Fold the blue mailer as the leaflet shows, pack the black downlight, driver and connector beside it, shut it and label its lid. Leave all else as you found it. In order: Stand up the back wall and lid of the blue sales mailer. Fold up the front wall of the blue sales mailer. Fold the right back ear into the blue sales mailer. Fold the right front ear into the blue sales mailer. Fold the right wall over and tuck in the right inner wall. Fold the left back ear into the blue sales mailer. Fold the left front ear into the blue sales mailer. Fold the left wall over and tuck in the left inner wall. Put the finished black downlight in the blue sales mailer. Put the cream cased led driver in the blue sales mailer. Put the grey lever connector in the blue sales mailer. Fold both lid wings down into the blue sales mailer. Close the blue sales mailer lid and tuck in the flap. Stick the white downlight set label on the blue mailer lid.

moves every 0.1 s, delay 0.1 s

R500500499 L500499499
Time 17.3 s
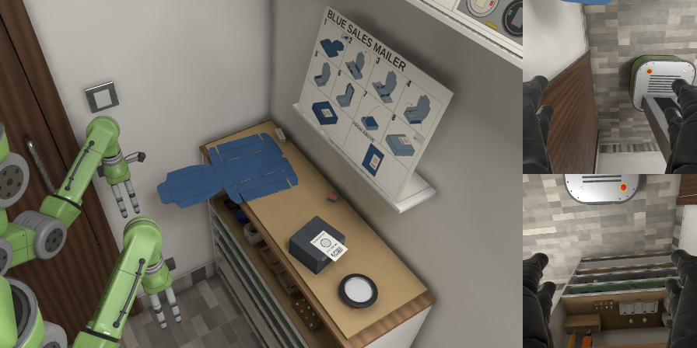C547 R434769398500600500454500589126t518426647i518574647m482574647r482426647e412723326 L393769483500600500546500411126t518574647i518426647m482426647r482574647e367725413

Lt500502499i500498499m500498499r500502499
Lt500510495i500490495m500490495r500510495
R499499499 Lt500519488i500480489m500480489r500520489
Lt500522483i500476484m500476484r500524484
Lt500517485i500481486m500481486r500519486
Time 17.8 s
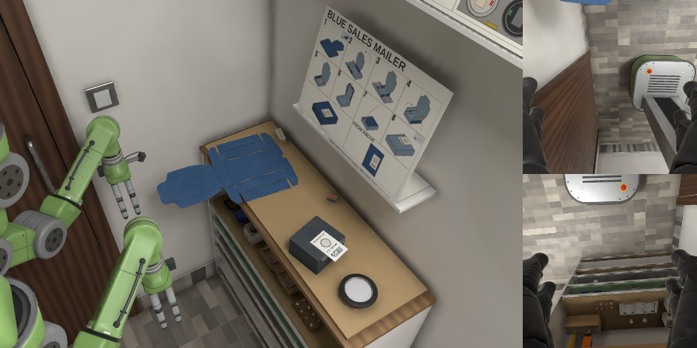C547 R434769398500600500454500589126t518426647i518574647m482574647r482426647e412723327 L393769483500600500546500411126t518588638i518412640m482412640r482588640e367725413

hold
Lt500503497i500495496m500495496r500505496
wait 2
Rt500498499i500503499m500503499r500497499
Rt500490495i500510495m500510495r500490495
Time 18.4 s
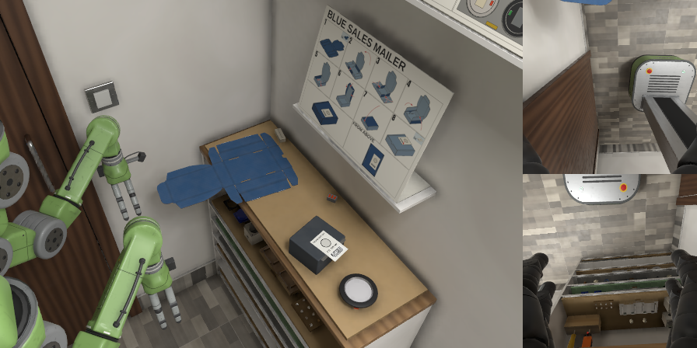C547 R434769398500600500454500589126t518426647i518574647m482574647r482426647e412723326 L393769483500600500546500411126t518600627i518398628m482398628r482602628e367725413

Rt500481488i500520489m500520489r500480489
Rt500477483i500524484m500524484r500476484
Rt500482485i500519486m500519486r500481486
Rt500491491
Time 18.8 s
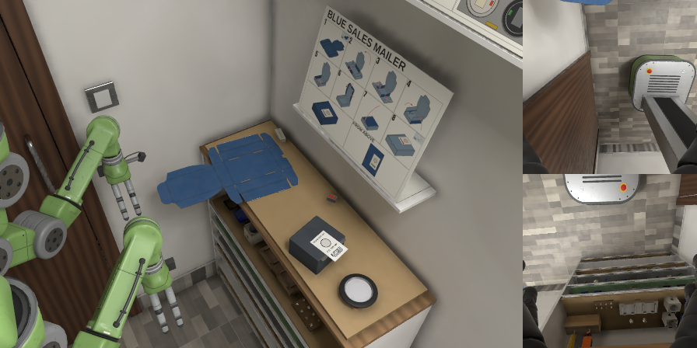C547 R434769398500600500454500589126t518404632i518595635m482595635r482405635e412723326 L393769483500600500546500411126t518600627i518398628m482398628r482602628e367725413

Rt500497497
hold
Rt500501500i500499500m500499500r500501500 Lt500499501i500501500m500501500r500499500
R500502497499486495500t500507505i500493504m500493504r500507504 L518494507501503499500t500493506i500507504m500507504r500493504
R500507494497464488500t500512510i500488508m500488508r500512508 L547485520503507497500t500487511i500512508m500512508r500488508
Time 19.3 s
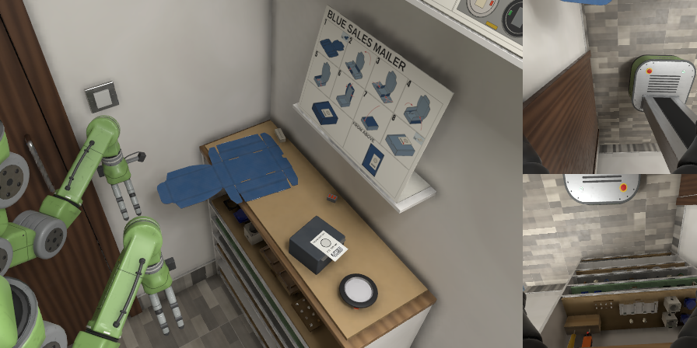C547 R434769398502600500449501586126t518401628i518597632m482597632r482403632e411723326 L395769484500600500545500410126t518598629i518402631m482402631r482598631e367725415

R502509492495449483500t500513511i500487508m500487508r500513508 L569476527505509496500t500488510i500513509m500513509r500487509
R505507493493445482500t500511509i500488508m500488508r500512508e494502482 L577470526505510496500t500488509i500512508m500512508r500488508e534485540
R507503495490446481500t500511508i500490507m500490507r500510507e496504485 L577465519504509495500t500489507i500510506m500510506r500490506e537482536
R509500496487447481500t500511507i500489507m500489507r500511507e498504486 L576460513504508494500t500489507i500512507m500512507r500488507e538479531
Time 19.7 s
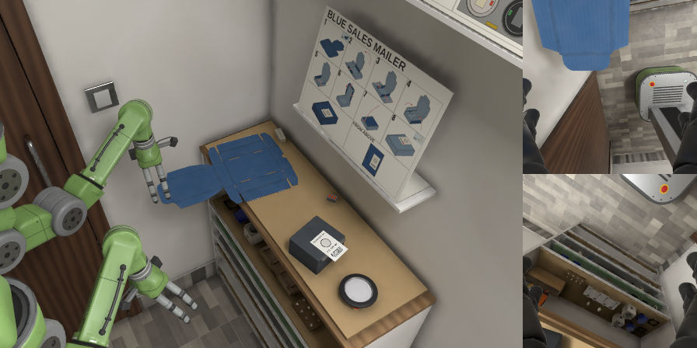C547 R436772396524597501410522537126t518415640i518585640m482585640r482415640e410723321 L420760494504600505534503406126t518584640i518414640m482414640r482586640e376720427

R510497497485448480500t500510506i500488506m500488506r500512506e499501487 L572457507504506493500t500491505i500512506m500512506r500488506e537477524
R511495499483450479500t500509503i500487503m500487503r500513503e499502487 L568454502504506493500t500492503i500511505m500511505r500489505
R512492503481451478500t500508501i500488501m500488501r500512501e500502490 L563452497504505493500t500493501i500510502m500510502r500490502
R512490506478453478500t500506500i500489500m500489500r500511500e501502493 L559451494503504493500t500495500i500511501m500511501r500489501
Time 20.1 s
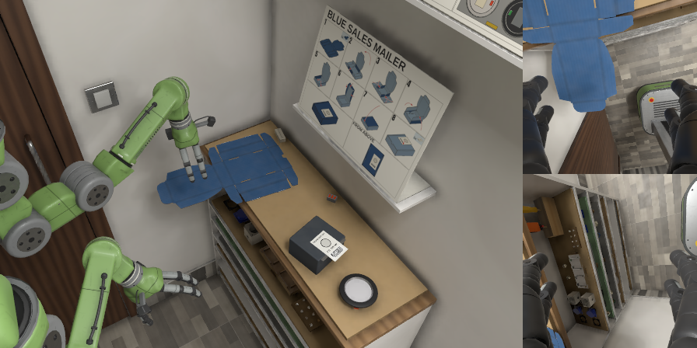C547 R442771396549587507421548462126t518428647i518570647m482570647r482430647e409724315 L450743498512599509526505403126t518572647i518427646m482427646r482573646e392710438

R512488509476456477500t500504500i500488500m500488500r500512500e501503496 L554451491502503492500t500496500i500512500m500512500r500488500
R512486512475457476500t500505500i500488500m500488500r500512500 L549451489502503492500t500495500i500512500m500512500r500489500
R511485516473459475500t500509500i500488500m500488500r500512500 L543453488502502493500t500491500i500511500m500511500r500489500
R510483519471462474500t500510500i500488500m500488500r500512500 L538453488502501493500t500491500i500512500m500512500r500489500
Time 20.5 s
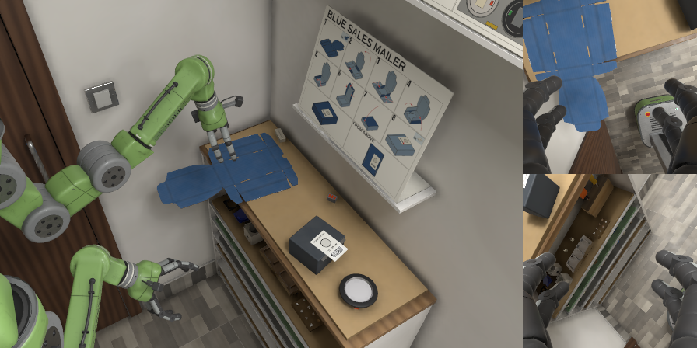C547 R448764402570569519487538409100t518437647i518553646m482553646r482447646e409724313 L474721495523597511522506403103t518563647i518444647m482444647r482556647e407694443

R508482522469464472500t500510500i500488500m500488500r500512500e500503510 L533456488501500493500t500491500i500512500m500512500r500488500
R507480525467466471500t500509500i500488500m500488500r500512500 L528458488501499492500t500492500i500512500m500512500r500489500
R505480528466469470500t500509500i500488500m500488500r500512500 L524460489501499493500t500491500i500512500m500512500r500488500
R504477531465472470500t500510500i500488500m500488500r500512500 L521461490501498493500t500491500i500512500m500512500r500488500
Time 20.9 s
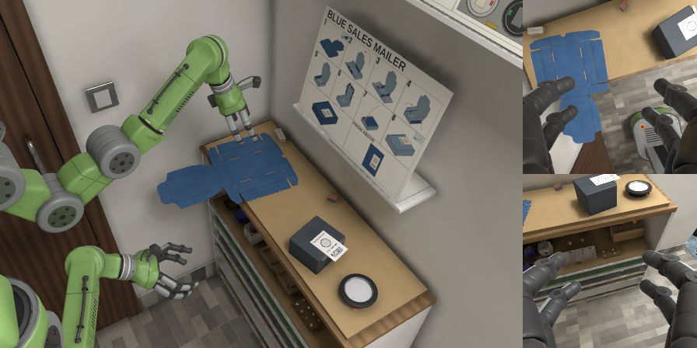C547 R451757412582551528535495406077t518448647i518541646m482541646r482459646e409725317 L485706491530594513523506403081t518553647i518457647m482457647r482544647e412686443

R502477534464474469500t500510500i500490500m500490500r500510500 L518464491500498493500t500491500i500512500m500512500r500488500e512485501
R500475536463476468500t500510500i500495500m500495500r500505500e498498512 L515466493500497493500t500490500i500505500m500505500r500494500e509487501
R498474538462479467500t500511500i500497500m500497500r500503500 L513468495500497493500t500491500i500505500m500505500r500495500
R497473539461482465500t500512500 L511469495500496493500t500489500i500503500m500503500r500496500
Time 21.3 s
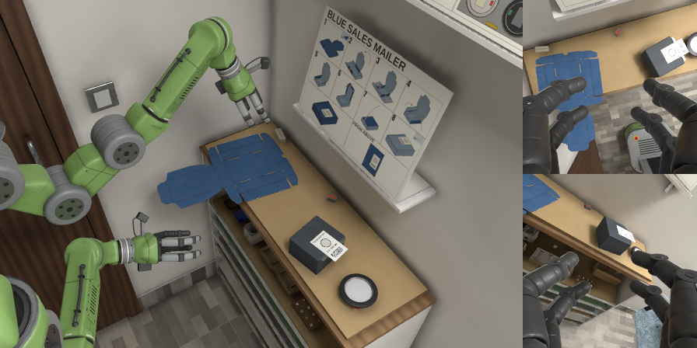C547 R452745428589526539544427447052t518463647i518530647m482530647r482470647e408723328 L494690488539591514527503404056t518540647i518468647m482468647r482532647e417677443

R495471541461485464500t500504499i500491498m500491498r500509498 L509470497500496493500t500499500r500498500
R493470541461487464500t500514496i500476493m500476493r500524493 L507470498500496493500t500490498i500517496m500517496r500483496
R493477531471491473500t500504500i500497500m500497500r500503500 L504478498500497494500t500497500i500501500m500501500r500499500
R496489514485495487500t500500501i500508502m500508502r500492502 L502489498t500495500
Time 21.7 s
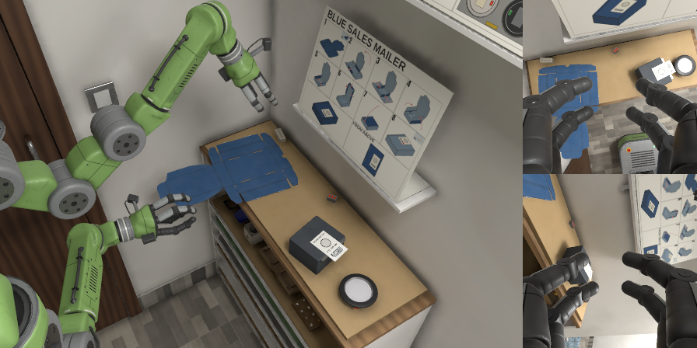C547 R450734445588504546506400498024t518476645i518515643m482515643r482485643e406720340 L497679488546587516533500405036t518530646i518478645m482478645r482522645e418671443

L500497498
Re500496500 Lt500498500e501501501
R500499498501500500500
hold
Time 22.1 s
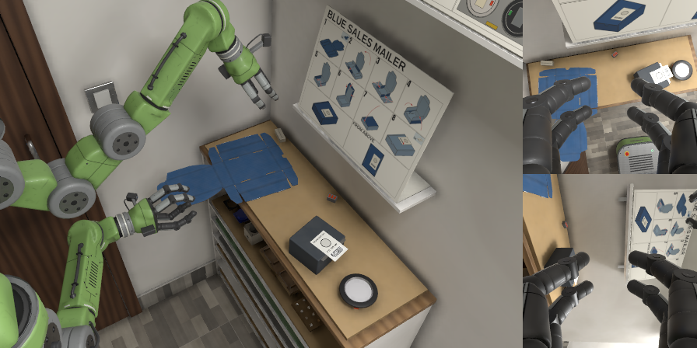C547 R450733446588504548503400502041t518471647i518528646m482528646r482472646e406719340 L498678488547587517533500406042t518529647i518471647m482471647r482529647e418672443

hold
hold
hold
R499499497 L499498497
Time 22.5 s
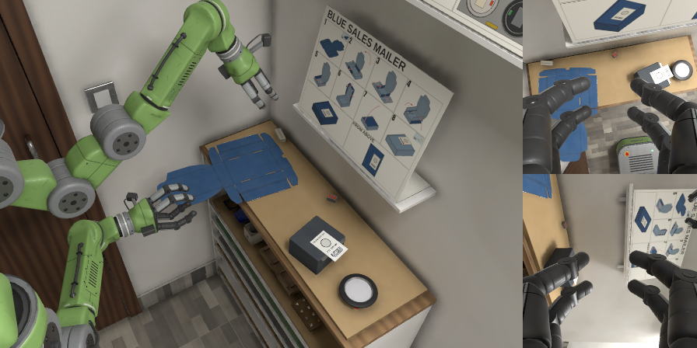C547 R449733446588503548503400502042t518471647i518529646m482529646r482471646e406719340 L498678488547587517533500406042t518529647i518471647m482471647r482529647e418672443

hold
hold
hold
L499499498
B500501500
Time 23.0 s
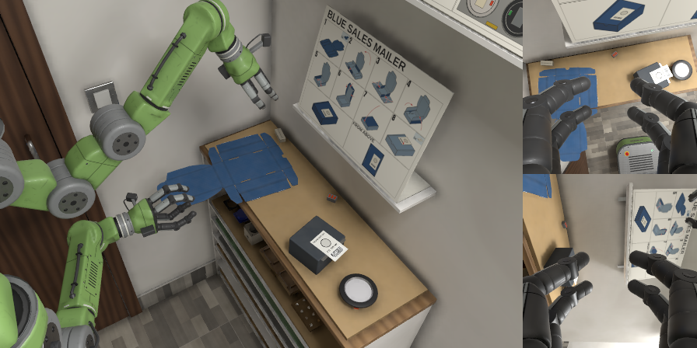C547 R449733445588503548503400502042t518471647i518529646m482529646r482471646e406719340 L498678488547587517533500406042t518529647i518471647m482471647r482529647e418672443

B497508502
B493519505
B488532507
B484543510
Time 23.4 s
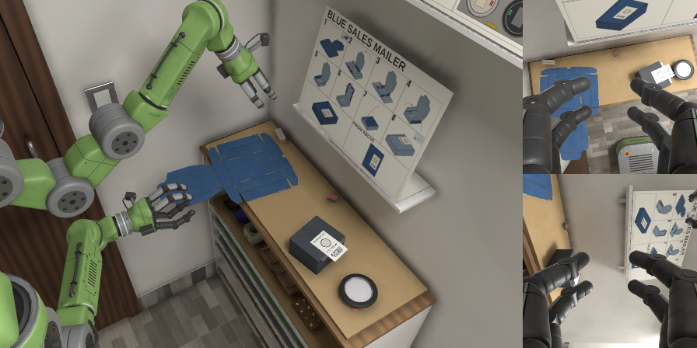C547 R448733447588504548504400501042t518471647i518529646m482529646r482471646e403719343 L496678489547587517534501406042t518529647i518471647m482471647r482529647e415672446

B480551512
B479554513
B479553512
B481548511
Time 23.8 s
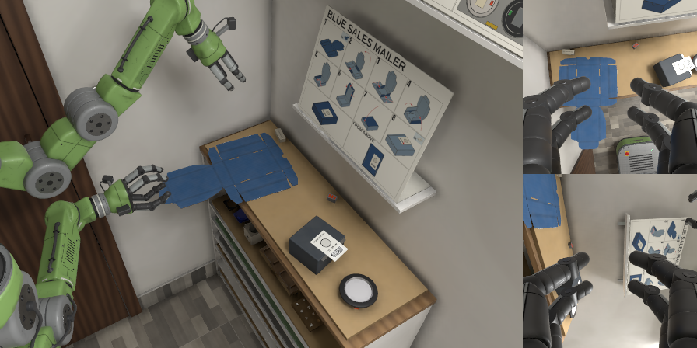C547 R424733467586503551503400502042t518471647i518529646m482529646r482471646e383719362 L470678512547586518537500407042t518529647i518471647m482471647r482529647e391672465

R504499495 B484540509
B489529507
B494516504
hold
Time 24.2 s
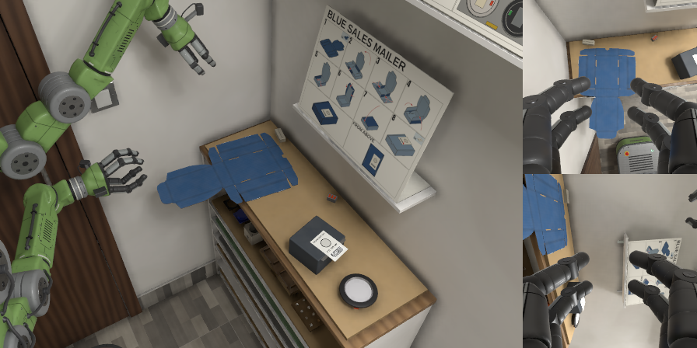C547 R410733478585503553503400502042t518471647i518529646m482529646r482471646e374719369 L455678524546586519539500408042t518529647i518471647m482471647r482529647e380671473

hold
hold
hold
hold
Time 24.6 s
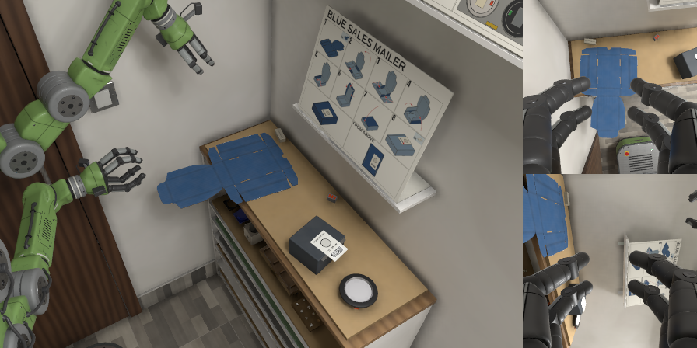C547 R410733478585504553503400502042t518471647i518529646m482529646r482471646e373719371 L456678524546587520539500408042t518529647i518471647m482471647r482529647e379671474

hold
hold
hold
hold
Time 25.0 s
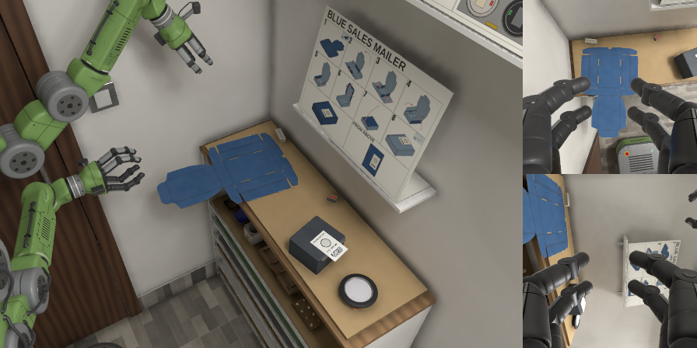C547 R409733479584503553503400502042t518471647i518529646m482529646r482471646e373719371 L454678525546586520539500408042t518529647i518471647m482471647r482529647e378672475

hold
hold
R499502499 L498501499
R498506499e500507501 L498506500e500507501
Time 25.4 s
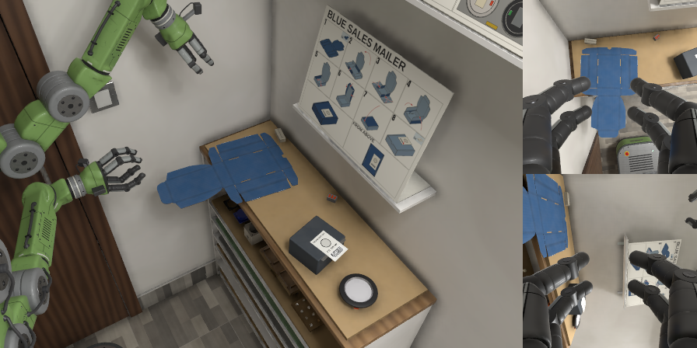C547 R410733479585504553503400502042t518471647i518529646m482529646r482471646e373719371 L455678524546587520539500408042t518529647i518471647m482471647r482529647e378672474

R498511499e500513500 L498511499e501512501
R499516499e500518500 L499516498e501517501
R500520499e500520501 L500520498e501520500
R501525498e500522501 L501525498e500524500
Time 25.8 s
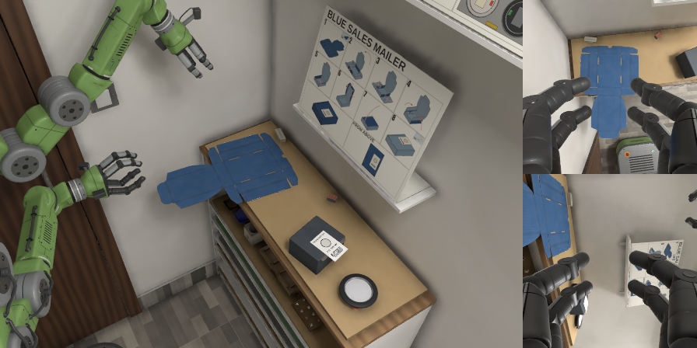C547 R409737479584503553503400502042t518471647i518529646m482529646r482471646e373723371 L454682525546586520539500408042t518529647i518471647m482471647r482529647e378676475

R500525498e500523501 L500525498e500525500
R499524499e500524501 L499523498e500525500
R499523499e500524501 L498523498e501524500
R500523498e500524500 L499523498e501524500
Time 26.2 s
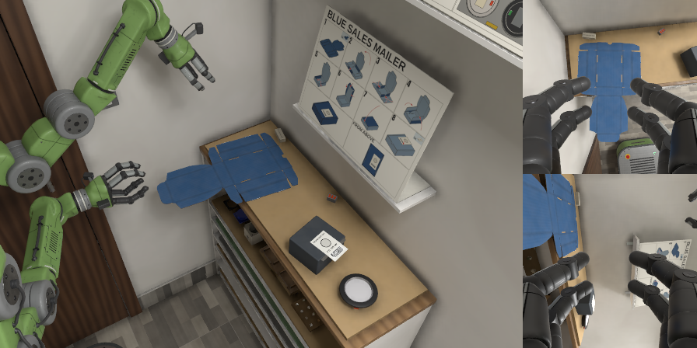C547 R409748479585503553503400502042t518471647i518529646m482529646r482471646e373733371 L455693525546586520539500408042t518529647i518471647m482471647r482529647e378686474

R500522498e500523500 L499522498e501523501
R500522499e500523501 L500521498e501522501
R499522499e500523501 L500522498e501523501
R499522499e500523500 L500522498e501523500
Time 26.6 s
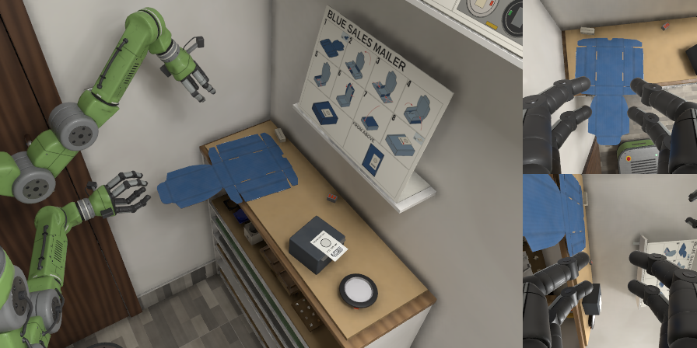C547 R410759479585503553503400502042t518471647i518529646m482529646r482471646e373745371 L455704525546587520539500408042t518529647i518471647m482471647r482529647e378698474

R499521498e500523500 L499521498e501522500
R500521498e500522500 L499521498e500522500
R500520499e500521500 L499520499e501521501
R500521499e500521501 L499521499e501521501
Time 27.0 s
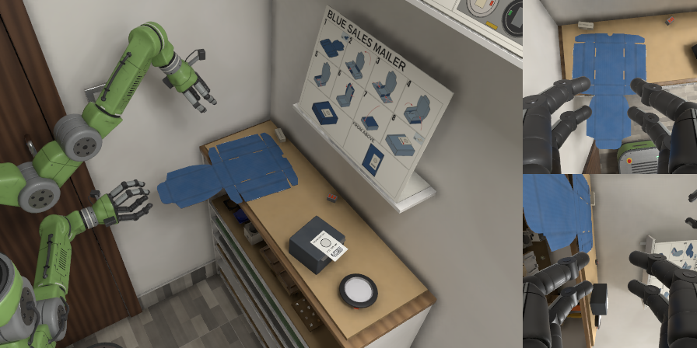C547 R409767479584503553503400502042t518471647i518529646m482529646r482471646e373752371 L455712524546587520539500408042t518529647i518471647m482471647r482529647e378705474

R500520499e500521500 L499519498e501520501
R500520498e500521500 L500520498e501521500
R499520498e500521500 L500520498e501520500
R499520499e500521501 L500520498e501520500
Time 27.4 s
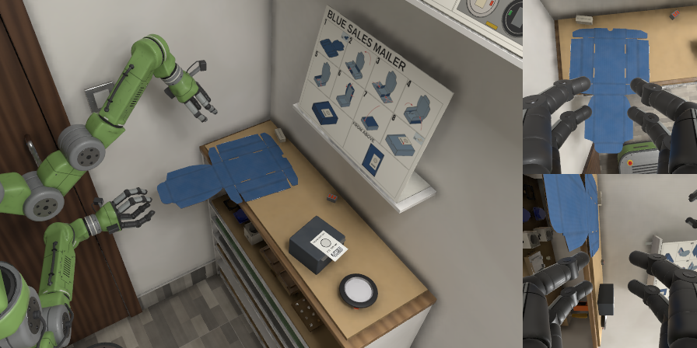C547 R410775479584503553503400502042t518471647i518529646m482529646r482471646e373760371 L455721525546587520539500408042t518529647i518471647m482471647r482529647e378714474

R499519499e500520501 L499518498e501520501
R500519499e500520500 L499519499e501520501
R500519499e500520500 L499518499e501519501
R500519499e500520500 L500519498e501520500
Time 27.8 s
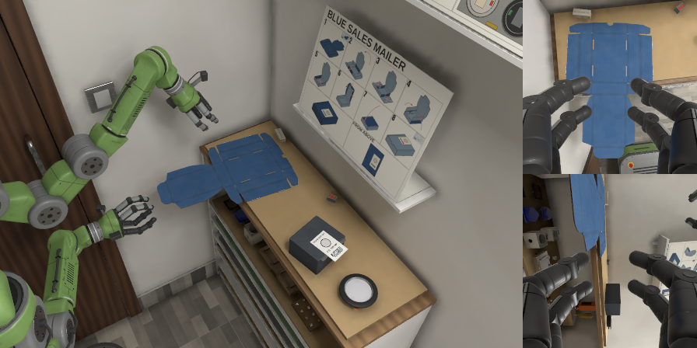C547 R409784479584503553503400502042t518471647i518529646m482529646r482471646e373769371 L455729525546587520539500408042t518529647i518471647m482471647r482529647e378722474

R500519498e500520500 L500518498e501519500
R500517498e500519500 L500517498e501518500
R499512499e500517500 L499512498e501514501
R499506499e500511500 L499506498e502509501
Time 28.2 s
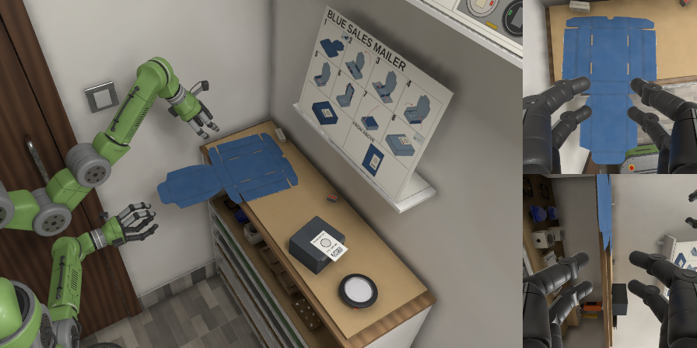C547 R410792479585503553503400502042t518471647i518529646m482529646r482471646e373779371 L455738524546587520539500408042t518529647i518471647m482471647r482529647e378732474

Le502504501
hold
L499500499
hold
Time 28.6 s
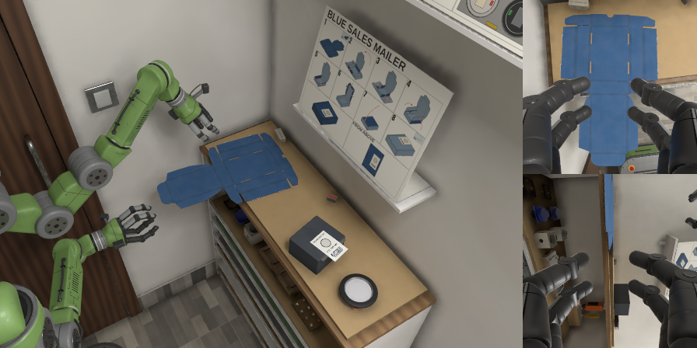C547 R409793479584503553503400502042t518471647i518529646m482529646r482471646e373780371 L455738524546587520539500408042t518529647i518471647m482471647r482529647e379733475

hold
R509501519t500505500i500496500m500496500r500504500
R518502538
R523501548t500505500i500495500m500495500r500505500
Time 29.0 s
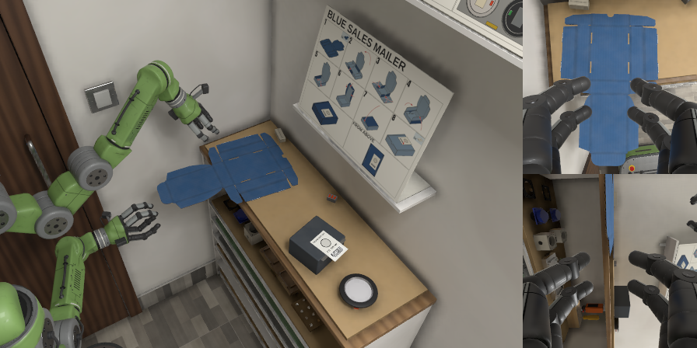C547 R413794486585503553503400501036t518475647i518526646m482526646r482474646e373780378 L455739524546586520539500408042t518529647i518471647m482471647r482529647e379733475

R522502549t500505500i500496500m500496500r500504500
R522501548t500505500i500496500m500496500r500504500
R521501544500500501500t500505500i500496500m500496500r500504500
R514500528t500505500i500496500m500496500r500504500e505493530
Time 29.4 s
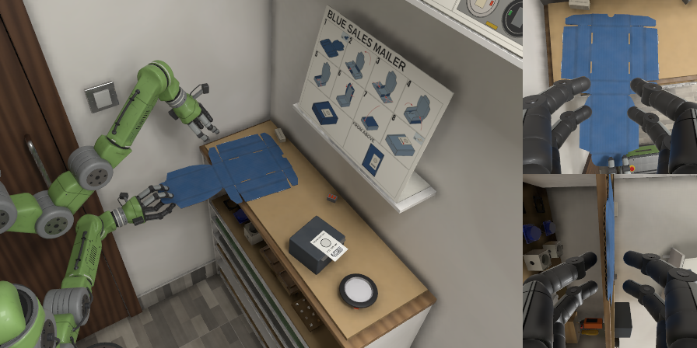C547 R422795507585503552502400501025t518481647i518521646m482521646r482479646e374775399 L455739525546587520539500408042t518529647i518471647m482471647r482529647e379733475

Rt500505500i500496500m500496500r500504500
Rt500505500i500496500m500496500r500504500
R499498498500499500500t500505500i500496500m500496500r500504500
Rt500505500i500496500m500496500r500504500
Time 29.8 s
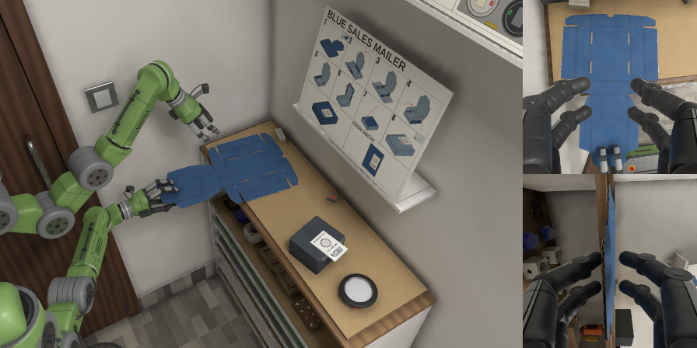C547 R423795509585503552503400502015t518486647i518517646m482517646r482483646e374775401 L455739525546587520539500408042t518529647i518471647m482471647r482529647e379733475

Rt500505500i500496500m500496500r500504500
Rt500505500i500496500m500496500r500504500
R500499499t500505500i500496500m500496500r500504500
Rt500504500i500496500m500496500r500504500
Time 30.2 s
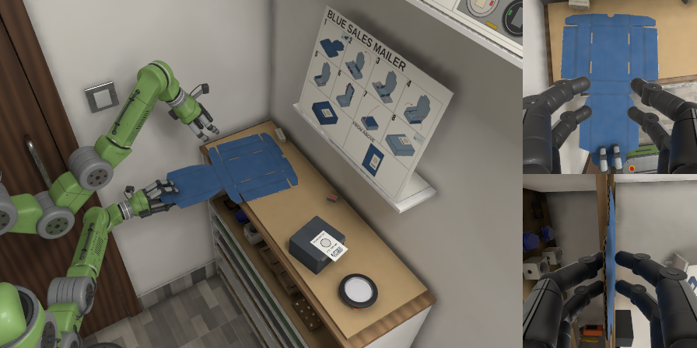C547 R423795510585503553503400502003t518493647i518512646m482512646r482488646e374775401 L455739525546587520539500408042t518529647i518471647m482471647r482529647e379733475

Rt500503500i500496500m500496500r500505500
Rt500498500i500491497m500491497r500509497
Rt500511491i500483492m500483492r500511494
Rt500514488m500483491
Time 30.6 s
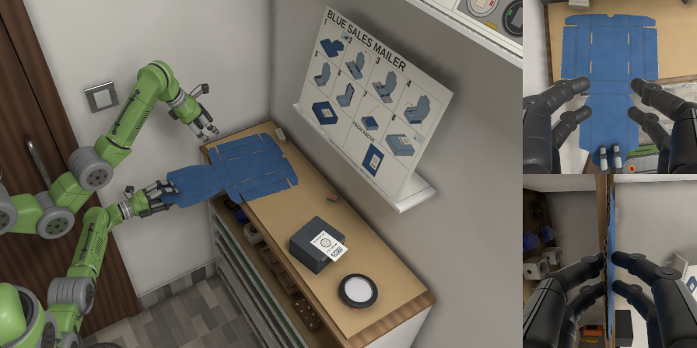C547 R423795510585503553503400502000t518493647i518508646m482508646r482493646e374775401 L455739525546587520539500408042t518529647i518471647m482471647r482529647e379733475

Ri500487494m500483491r500512493
Rm500483491r500517491
Rt500513492m500483491
hold
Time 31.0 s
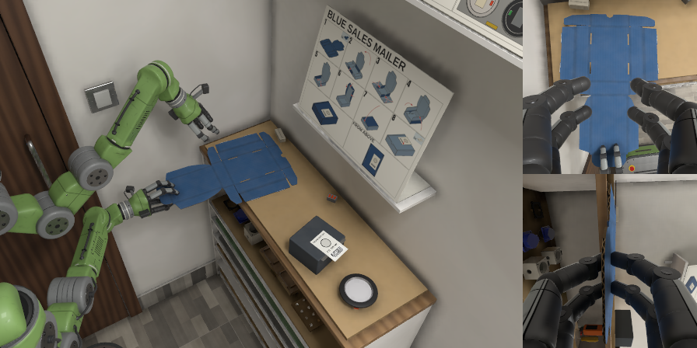C547 R423795510585503553503400502000t518494644i518507645m482506645r482493644e374775401 L455739525546587520539500408042t518529647i518471647m482471647r482529647e379733475

hold
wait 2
R503498489500496500500
R506496478500492500500
R510496469500489500500
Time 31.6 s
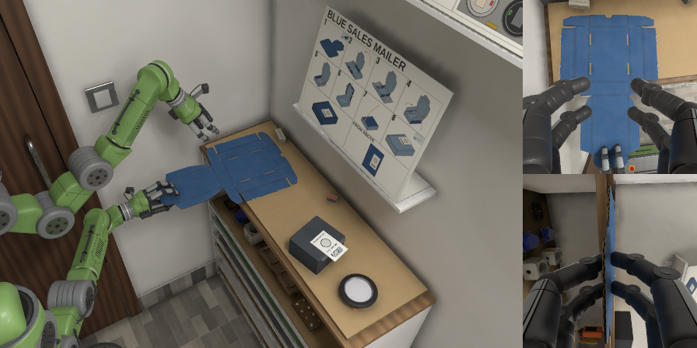C547 R424795506582504557503400503000t518494644i518507645m482506645r482493644e376777394 L455739525546587520539500408042t518529647i518471647m482471647r482529647e379733475

R513494467501488500500
R515495465501487500500
R518496465501486500500 L498501499501501500500
R522498463500485500500e505506447 L496504498503503499500e500502500
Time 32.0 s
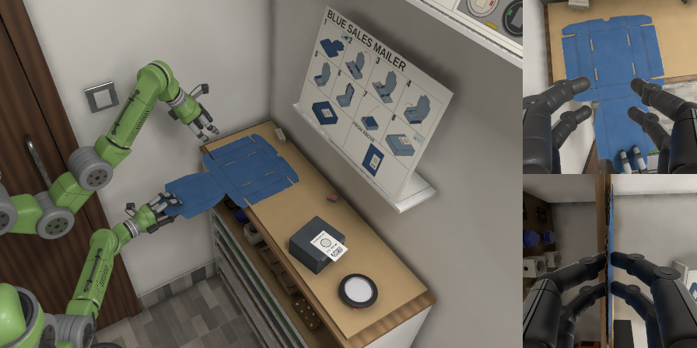C547 R428793495572504570503400503000t519494644i518507645m482506644r482494644e379780377 L454739524546586520539500408042t518529647i518471647m482471647r482529647e379733475

R526499462500485500500e503504469 L494508497506504498500e492519495
R530499462501484500500 L491514495509507496500
R533499463501483500500i500486494 L488519494512510496500
R533499464501484499500t500511494i500485493 L484524493515513495500
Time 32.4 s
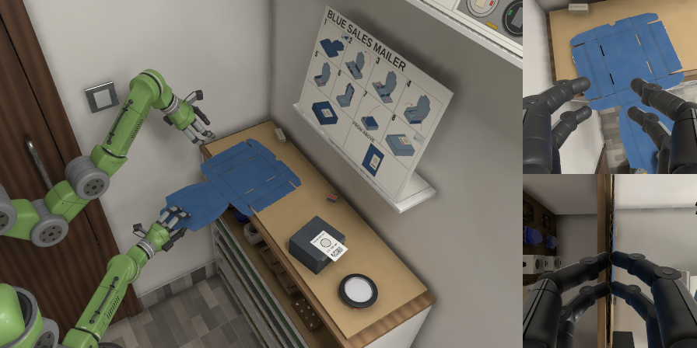C547 R438792479551504586502400504000t519496642i518508646m482506644r482494644e379779353 L451744523552581525530510405042t518529647i518471647m482471647r482529647e374745472

R534498467501485499500 L481527493518515494500
R535499469501484500500t500508496i500483492 L479530493520516494500
R533501471500483500500m500482491 L478530494521516494500
R533501473500484500500 L479531495521516495500
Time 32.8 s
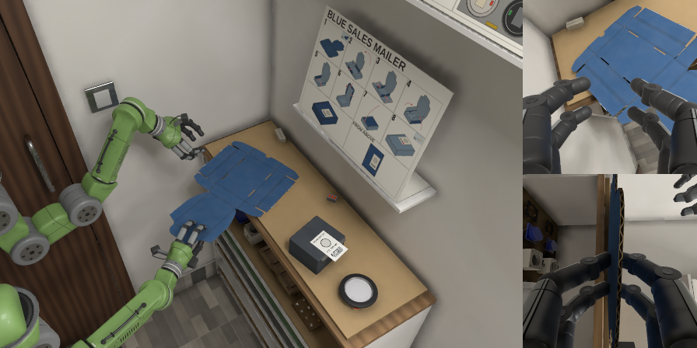C547 R450792468533503594501400503000t519496642i518509646m482506645r482494644e379777351 L444754521563570533513532406042t518529647i518471647m482471647r482529647e366762467

R534501475500484500500 L482530496522516495500
R536500477500484501500 L485530498524516496500
R537501480499484501500 L487530500525515497500
R537501482499484500500 L489529501526515497500
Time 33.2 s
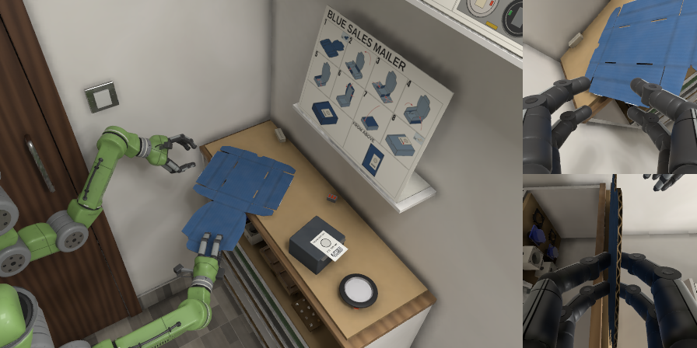C547 R465792458508503600500400503000t519496642i518509646m482506645r482494644e394778358 L437767520576552538494564423042t518529647i518471647m482471647r482529647e349787456

R537500484499484500500 L491528502526514497500
R536500487499484500500 L492529502526514497500
R534500489499485500500 L492529502526514497500
R532500492499486500500 L494530502526513497500
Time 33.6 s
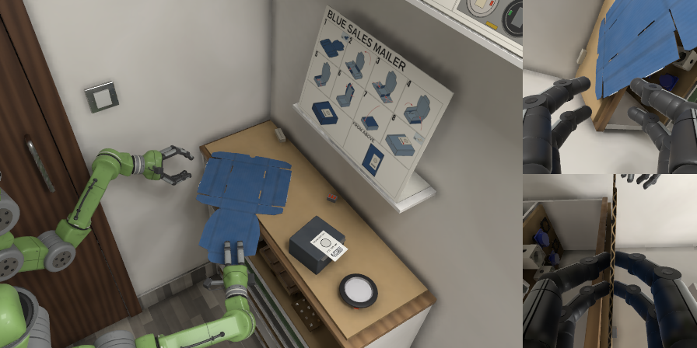C547 R478793453488503599500400503000t519496643i518509646m482507645r482494644e412777363 L434777521584538538485585449042t518529647i518471647m482471647r482529647e341796450

R531499494499488500500 L496531502526512497500
R528499495499489499500 L498532502525511497500
R523499497499491499500 L499530502523510497500
R513499498499494500500 L500519501515506498500
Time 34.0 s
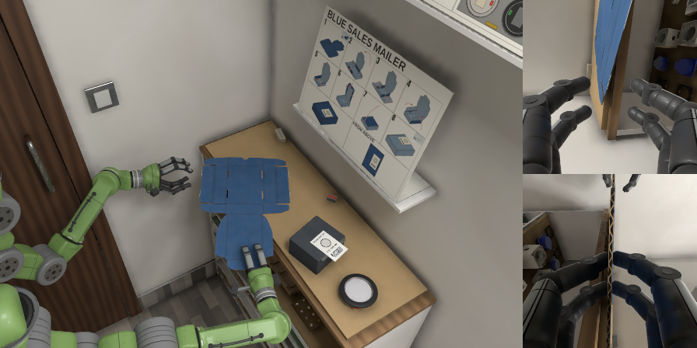C547 R490793450468502595499400502000t519496643i518509646m482507645r482494644e440767369 L433791522592520533483598489042t518529647i518471647m482471647r482529647e333805442

L499507500
hold
hold
R499499500
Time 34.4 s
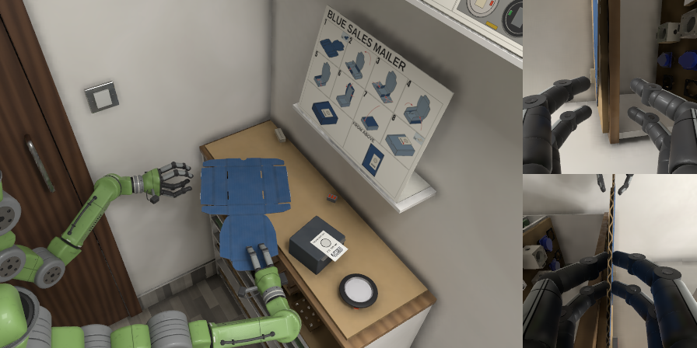C547 R492793450466503594499400503000t519496643i518509646m482507645r482494644e443765370 L433793522593518533483598494042t518529647i518471647m482471647r482529647e332806441

R500499500
L500500501
L500500501
hold
